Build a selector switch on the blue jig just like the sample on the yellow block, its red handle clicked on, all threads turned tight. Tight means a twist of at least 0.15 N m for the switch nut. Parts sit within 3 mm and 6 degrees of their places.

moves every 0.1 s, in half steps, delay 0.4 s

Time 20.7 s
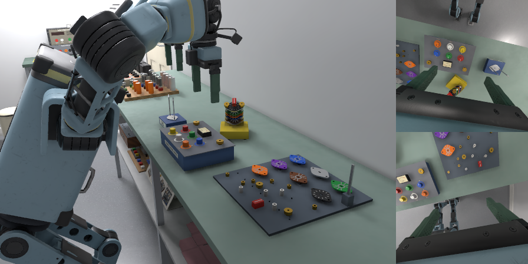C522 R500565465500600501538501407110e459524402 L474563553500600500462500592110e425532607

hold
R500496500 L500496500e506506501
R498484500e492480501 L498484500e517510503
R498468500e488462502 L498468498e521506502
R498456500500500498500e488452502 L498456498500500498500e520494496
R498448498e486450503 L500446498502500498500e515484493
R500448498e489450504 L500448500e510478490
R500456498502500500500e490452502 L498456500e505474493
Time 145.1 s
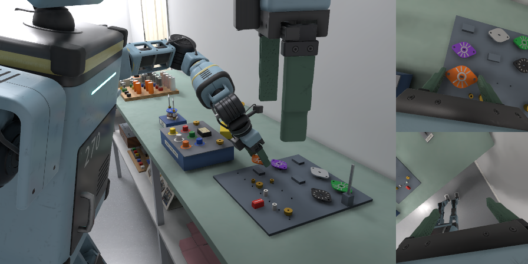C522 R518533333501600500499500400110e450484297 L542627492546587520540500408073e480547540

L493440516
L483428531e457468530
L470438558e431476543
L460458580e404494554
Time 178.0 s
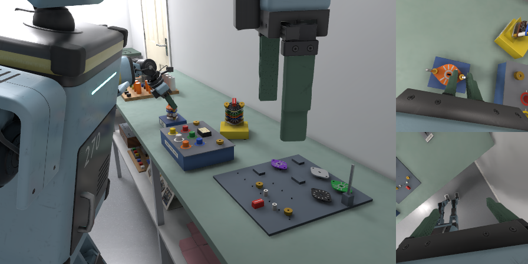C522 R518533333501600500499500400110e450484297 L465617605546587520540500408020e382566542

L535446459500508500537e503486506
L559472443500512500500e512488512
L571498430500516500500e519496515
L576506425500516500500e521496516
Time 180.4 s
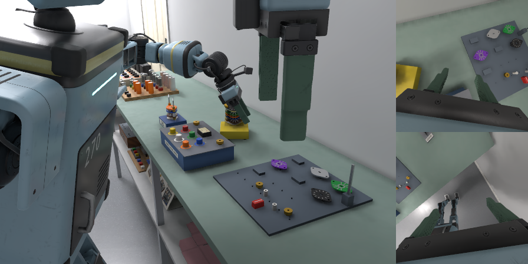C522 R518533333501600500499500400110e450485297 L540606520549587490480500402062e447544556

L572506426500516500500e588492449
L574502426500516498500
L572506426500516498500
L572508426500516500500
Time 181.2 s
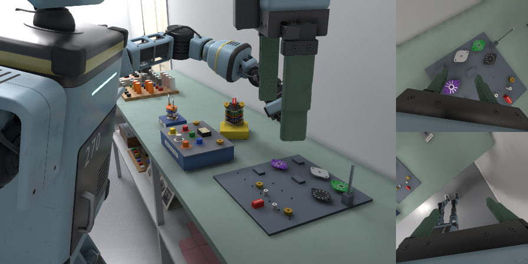C522 R518533333501600500499500400110e450485297 L573608487545587478457500410062e486540534

L560546440500514500500
L542566460500508498500
L523574480500504498500
L509560494
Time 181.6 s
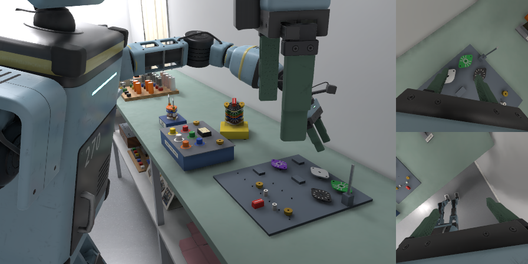C522 R518533333501600500499500400110e450484297 L589611470542587473446500416062e500546515

L502538500
L500520502
hold
hold
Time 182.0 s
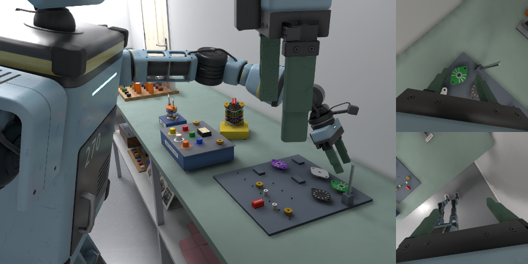C522 R518533333501600500499500400110e450485297 L597625462540587470441499420062e505557503

hold
hold
hold
L500510500
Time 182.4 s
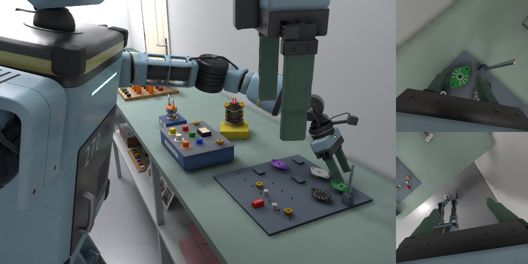C522 R518533333501600500499500400110e450485297 L597629462540587470441500419062e505558502

L498522502
L498532502
L500534502
L500530500
L500522500
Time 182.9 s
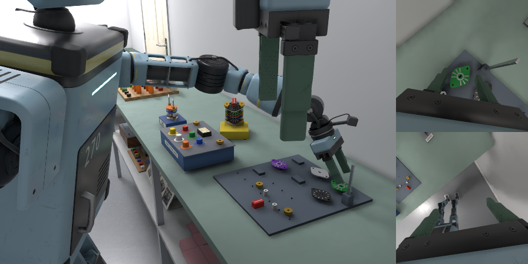C522 R518533333501600500499501400110e450485297 L597631462540587470441500420062e505560502

L500510500
hold
L500500500
L500500500500500500483
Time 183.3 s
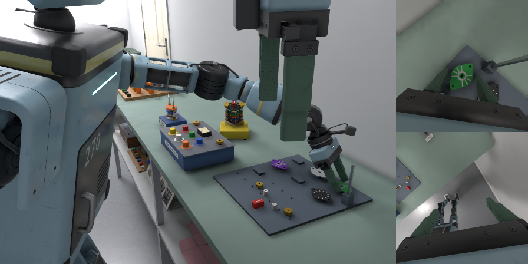C522 R518533333501600500499500400110e450485297 L597637463540587470441500420062e505564499

hold
hold
hold
L500494500
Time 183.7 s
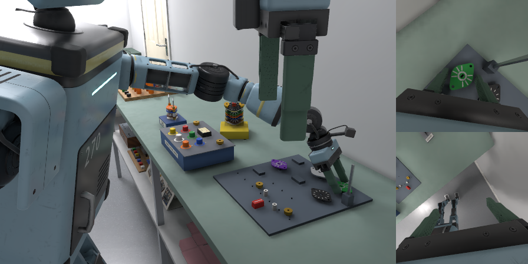C522 R518533333501600500499500400110e450485297 L597638463540587470441500419054e505564499

L500484500
L500472502
L500464500
L500462500
L500470500
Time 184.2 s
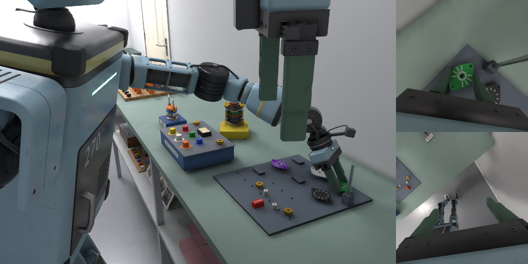C522 R518533333501600500499500400110e450485297 L597637462540587470441500420049e505563500

L500482500
Le502488500
hold
hold
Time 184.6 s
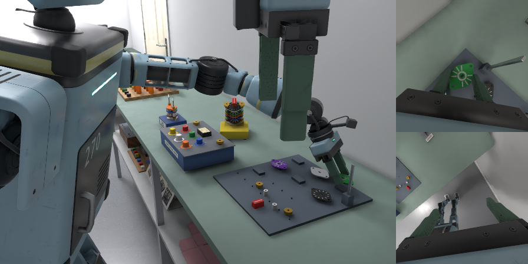C522 R518533333501600500499500400110e450485297 L597629463540587470441500419049e505558503

hold
L500482500
L500462500
L500436502
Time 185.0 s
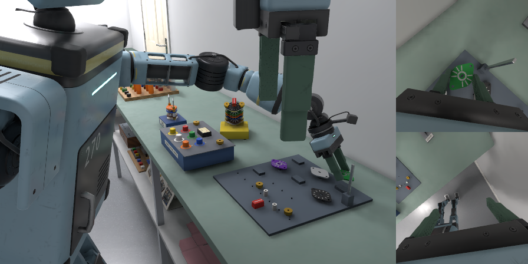C522 R518533333501600500499500400110e450485297 L597628463540587470441500419049e505557503

L498416502
L495400505
L488400510
L470416534
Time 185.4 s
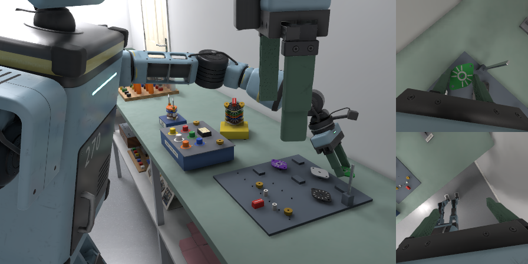C522 R518533333501600500499500400110e450485297 L597622462540587470441500419049e505552505

L451438556
L438466572
L429488580
L428500582
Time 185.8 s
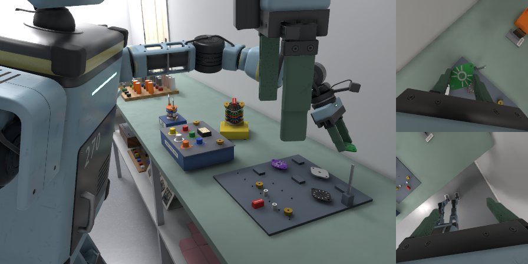C522 R518533333501600501499501400110e450484297 L595601465540586470441500419049e501541513

L429500580e428494572
L429500580
L429502580
L430504582
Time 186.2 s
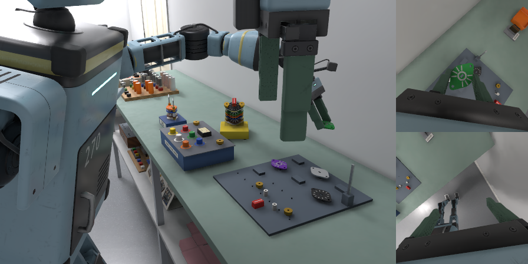C522 R518533333501600501499501400110e450485297 L581594481541586470441500419049e487538532

L429500580
L429500580
L429500580
L429500580
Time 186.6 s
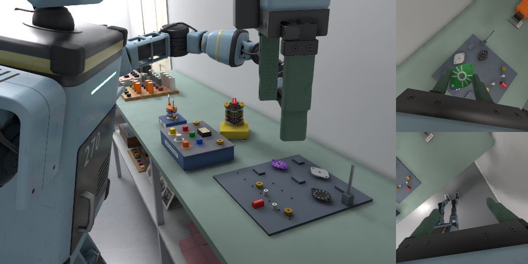C522 R518533333501600501499501400110e450484297 L565595499540586470441500419049e470538546

L429500580
L430500582
L429500580
L429500580
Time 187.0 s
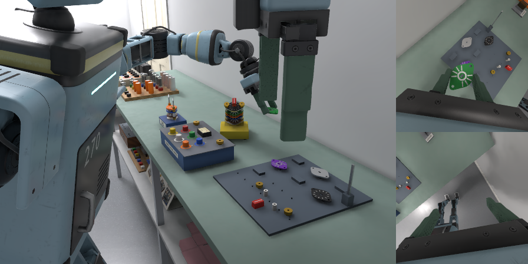C522 R518533333501600501499501400110e450484297 L549594517540586470441500419049e451542555

L431502580
L430502582e433522500
L429500580502502500500e436524497
L429500580e442522496
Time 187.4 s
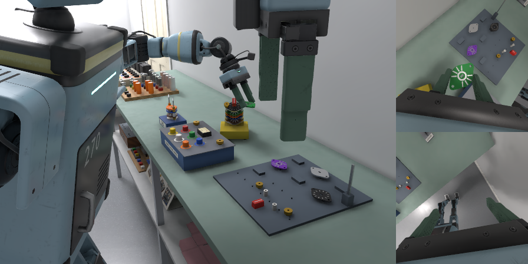C522 R518533333501600501499501400110e450484297 L534594535540586470441500419049e433546558

L431496580500500500500e450516493
L429502580e458514493
L430504582
L431498582
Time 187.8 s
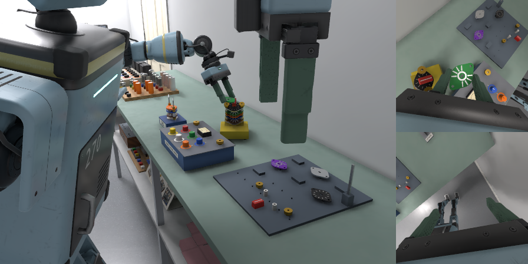C522 R518533333500600501499501400110e450485297 L518594553540587470440500420049e418551558

L429502580
L429500580
L429502580e489508496
L429500580
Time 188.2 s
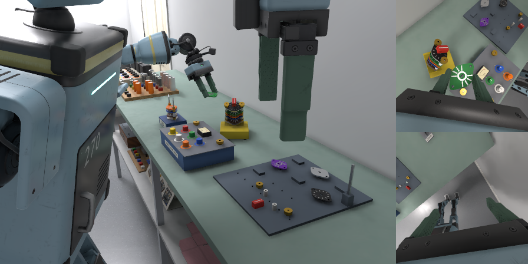C522 R518532333501600501499501400110e450484297 L502594571540586470440500420049e410553556

L431500580
L431500580
L431504580
L442520570
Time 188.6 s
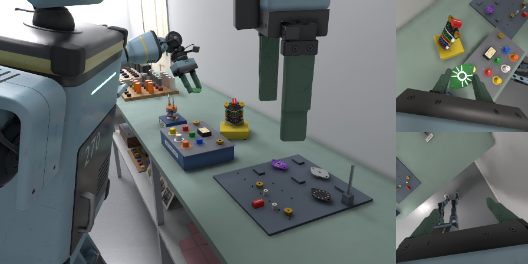C522 R518533333501600500499500400110e450485297 L486594589540587470440500420049e407554556

L457536555502500500500
L475540531
L490534512
L499520504
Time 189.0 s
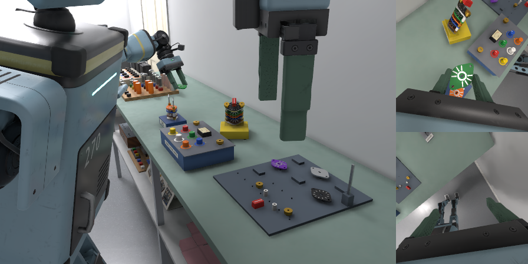C522 R518533333501600501499501400110e450485297 L471595607540586469440499420049e413551557

hold
hold
hold
L498502498
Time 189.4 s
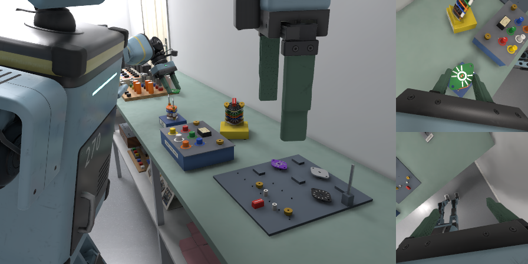C522 R518533333501600500499501400110e450485297 L466603613540586470440500420049e416552558

L493504497
L491504496e485512497
L491504496
L491504496
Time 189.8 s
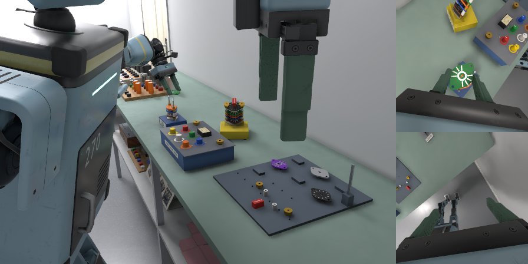C522 R518533333501600500499500400110e450485297 L466603613540587470440500420049e416552558

L491504496
L491504496
L491504496
L493506497500498500500
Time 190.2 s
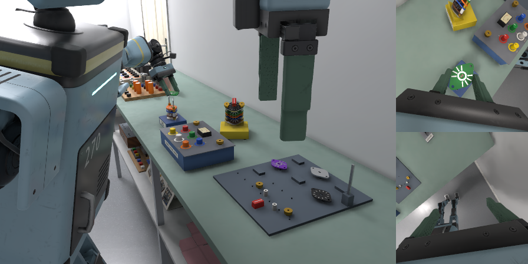C522 R518533333501600500499500400110e450485297 L464604612540587470440500420049e413553557

L496508499
L498508498
L498510498
L498508500
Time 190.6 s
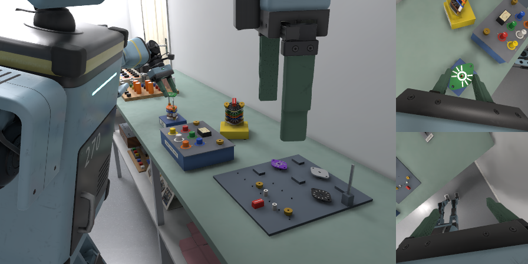C522 R518533333501600500499500400110e450485297 L462605611540587470441500419049e411554556

hold
L502500500
hold
L500500500
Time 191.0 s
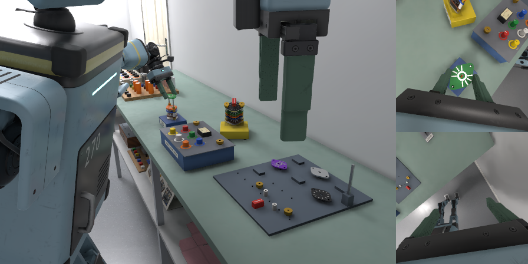C522 R518533333501600500499500400110e450485297 L462607611540587470441500419049e410555556

L500506500
L500516500
L500526500
L500532502
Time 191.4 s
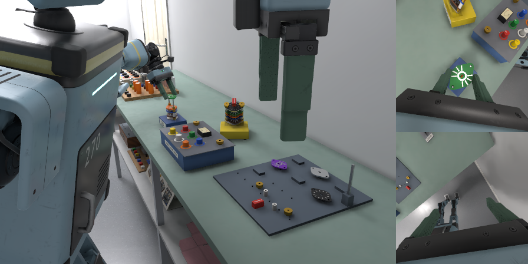C522 R518533333501600500499500400110e450485297 L462607611540587470441500419049e410555556

L500530502
L500522500
L500514500500500500510
L500506500500500500509
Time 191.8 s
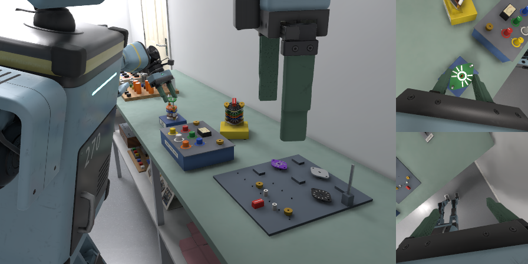C522 R518533333501600500499500400110e450485297 L462613611540586470441500419049e411556556

hold
hold
hold
hold
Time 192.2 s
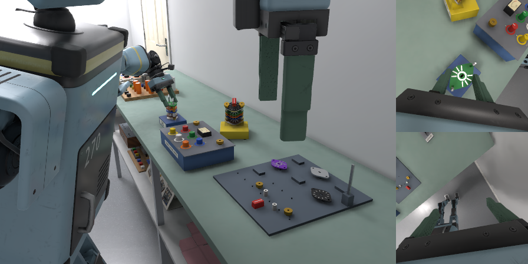C522 R518533333501600500499500400110e450485297 L462616611540586470441500419058e412557556

L498484500
L500464500
L500442500
L503428493500500500467e486488501
L521438468500498500500
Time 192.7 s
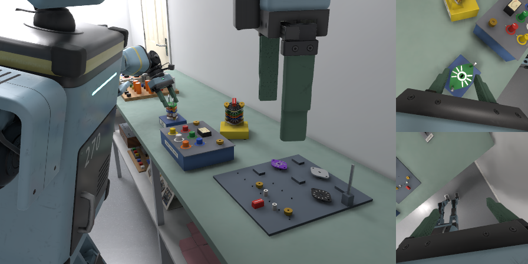C522 R518533333501600500499500400110e450485297 L462615611540586470441500419058e412556556

L538462442500496500500
L550486426500494500500
L556500417498492500500e458516483
L560506414498492500500e469516485
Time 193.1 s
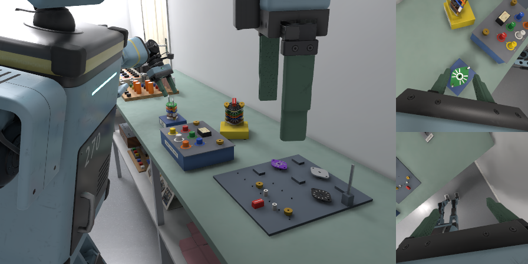C522 R518532333501600500499500400110e450484297 L464601608541587471441500419038e407554556

L560508414498492500500e478508490
L558508414498492500500e484504493
L560506414500492498500e491504496
L560508414500492498500
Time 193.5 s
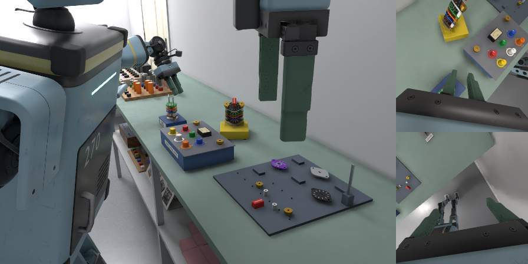C522 R518533333501600500499500400110e450485297 L476600591542587473446500416025e397556552

L558508414498492500500
L558508414498492500500e516494507
L558506416500492500500e524498510
L558506416500492500500
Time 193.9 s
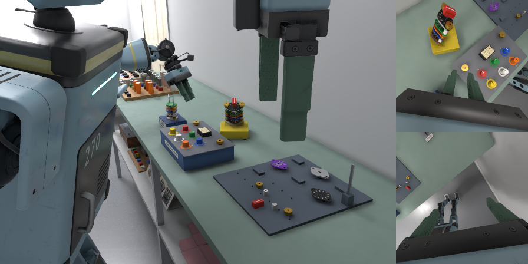C522 R518533333501600500499500400110e450485297 L489601571544587476452500413025e395557551

L558506416500492498500
L556508417500492500500
L558506416498492500500
L558506414498492500500e568490516
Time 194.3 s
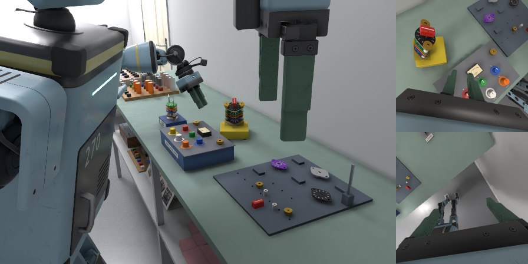C522 R518532333501600500499500400110e450484297 L501603552545587479457500410025e401555554

L556506415500492500500
L553506413500492498500
L549508412500492500500
L547506410500492500500
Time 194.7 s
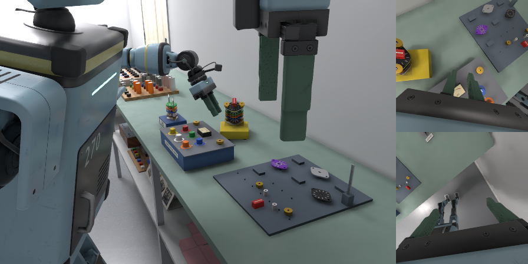C522 R518533333501600500499500400110e450484297 L514604533546587481463500407025e413551557

L544506409500492500500
L540506407500492500500
L538506406500490500500
L535506402498490498500e604482471
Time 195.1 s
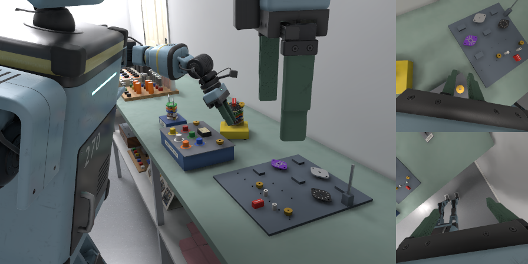C522 R518533333501600500499500400110e450484297 L525606514547587484468500405025e432547558

L531506403498492500500e603482463
L527506404500492500500e602486455
L523508402500492500500e602494445
L521506401500492500500e598496437
